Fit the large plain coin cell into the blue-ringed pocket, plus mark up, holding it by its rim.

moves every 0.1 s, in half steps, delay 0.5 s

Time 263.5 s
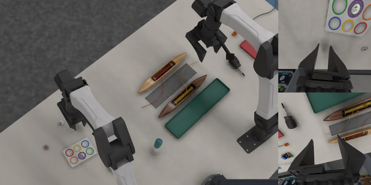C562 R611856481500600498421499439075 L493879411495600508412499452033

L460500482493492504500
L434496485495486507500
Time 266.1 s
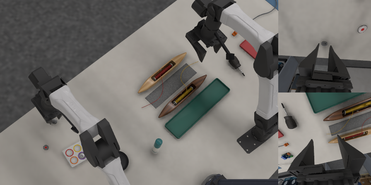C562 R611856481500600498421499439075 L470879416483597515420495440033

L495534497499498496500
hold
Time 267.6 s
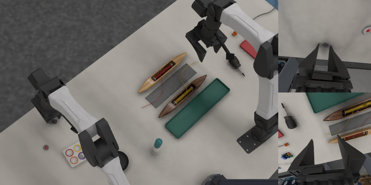C562 R611856481500600498421499439075 L469881417485597517420498440031

L517456501502504511500
L530434498506506519500
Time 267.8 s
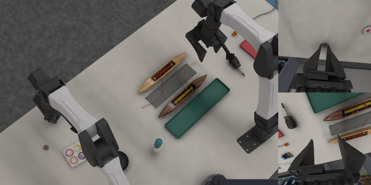C562 R611856481500600498421499439075 L469881417485597517420498440019

L543416492511508525500
L561412482515510527500
L573422471517512525500
L583450446513512518500
L590486427506510510500
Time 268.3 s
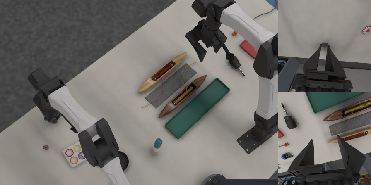C562 R611856481500600498421499439075 L470881417484597517420497441019

L593514421500510500500
L589530428498510494500
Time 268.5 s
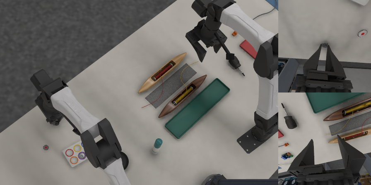C562 R611856481500600498421499439075 L473879414483597515419495441019

L570530450499510493500
L548522469500508494500
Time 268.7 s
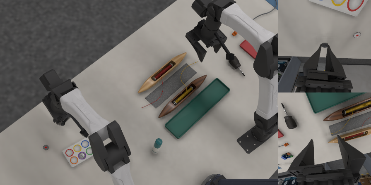C562 R611856481500600498421499439075 L479873412479596519417493444019

L526510488
L513500502506504500500
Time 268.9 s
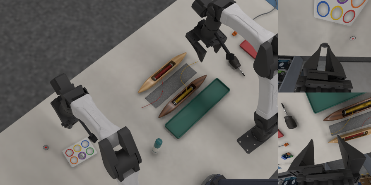C562 R611856481500600498421499439075 L486871407477595521416492446019

hold
hold
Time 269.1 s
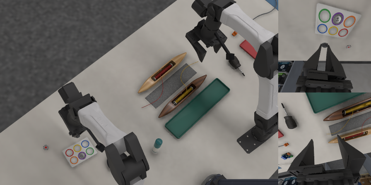C562 R611856481500600498421499439075 L494874398481597518415492448019

L505490512
L505492512
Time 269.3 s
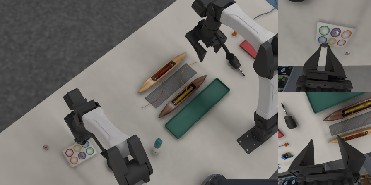C562 R611856481500600498421499439075 L498876395483597516414493449019

hold
hold
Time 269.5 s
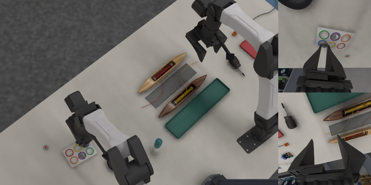C562 R611856481500600498421499439075 L498878394484597515414494449019

L506504519507504496500
L505514524508504493500
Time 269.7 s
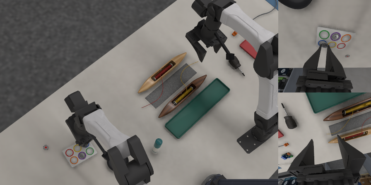C562 R611856481500600498421499439075 L498878395483597516414494449019

L505518524
L504520520
L503520516503502495500
L503518513502502496500
L505516509
